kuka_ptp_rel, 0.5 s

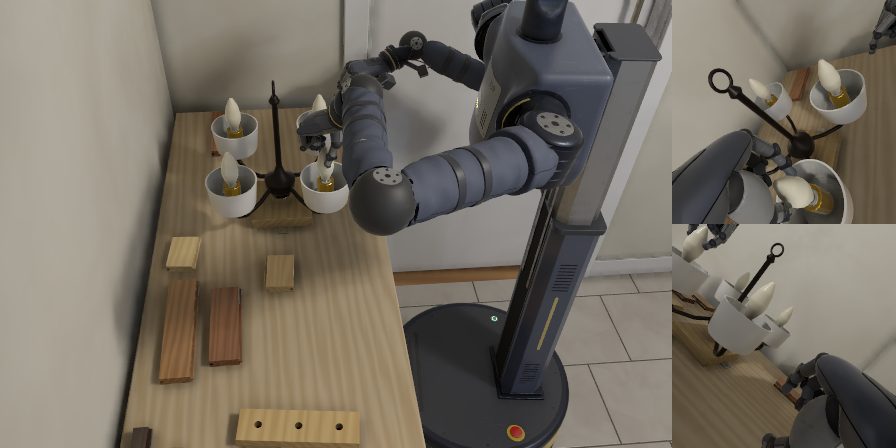R joints -29 24 35 131 79 -55 -41, 393 -324 962, 47 24 -85, 76 38 53, 32, tips 15 14 124, 15 79 126, 6 44 74, -10 40 66, -21 39 60. L joints 100 38 -96 127 65 -63 59, 437 27 1065, -1 0 -100, -78 62 1, 9, tips 3 -29 124, 25 -61 126, 7 -45 70, -10 -42 61, -21 -41 56. Torso joints 740. Base. Camera 389 1093 1894, 2 -72 -69, -100 -3 0

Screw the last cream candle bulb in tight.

L: PTP_REL {A1 -0.02, A2 0.00, A3 0.00, A4 -0.05, A5 0.01, A6 0.02, A7 -0.05}
L: GRIP(7.1)
L: SET_thumb({thumb_x -12.5, thumb_y 17.3, thumb_z 3.9})
L: SET_index({index_x 11.6, index_y -15.0, index_z 5.7})
